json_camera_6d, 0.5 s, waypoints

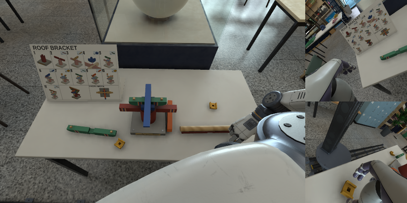R 375 173 672, 0 58 82, -86 42 -30, 52, tips 15 14 124, 24 80 125, 6 80 125, -10 40 66, -21 39 60. L -488 148 376, 0 58 82, 15 81 -57, 96, tips 15 12 123, 21 -106 124, 4 -106 125, -13 -107 122, -28 -104 102. Base. Camera 1437, 0 -58 -82
{"right": {"position": [0.375, 0.173, 0.672], "rotation": [0.512, 0.700, -0.497, -0.859, 0.417, -0.297], "gripper": 0.052, "thumb": [0.015, 0.014, 0.124], "index": [0.024, 0.080, 0.125], "middle": [0.006, 0.080, 0.125], "ring": [-0.010, 0.040, 0.066], "little": [-0.021, 0.039, 0.060]}, "left": {"position": [-0.488, 0.148, 0.376], "rotation": [0.989, -0.118, 0.087, 0.147, 0.808, -0.570], "gripper": 0.096, "thumb": [0.015, 0.012, 0.123], "index": [0.021, -0.106, 0.124], "middle": [0.004, -0.106, 0.125], "ring": [-0.013, -0.107, 0.122], "little": [-0.028, -0.104, 0.102]}, "base": [0.000, 0.000, 0.000]}

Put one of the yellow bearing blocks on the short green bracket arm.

{"right": {"position": [0.375, 0.190, 0.695], "rotation": [0.511, 0.701, -0.498, -0.859, 0.418, -0.295], "gripper": 0.052, "thumb": [0.015, 0.013, 0.124], "index": [0.024, 0.080, 0.125], "middle": [0.006, 0.081, 0.125], "ring": [-0.010, 0.040, 0.066], "little": [-0.021, 0.039, 0.060]}, "left": {"position": [-0.488, 0.148, 0.376], "rotation": [0.989, -0.118, 0.087, 0.146, 0.808, -0.570], "gripper": 0.096, "thumb": [0.015, 0.012, 0.123], "index": [0.021, -0.106, 0.124], "middle": [0.004, -0.106, 0.125], "ring": [-0.013, -0.107, 0.122], "little": [-0.028, -0.104, 0.102]}, "base": [0.000, 0.000, 0.000]}
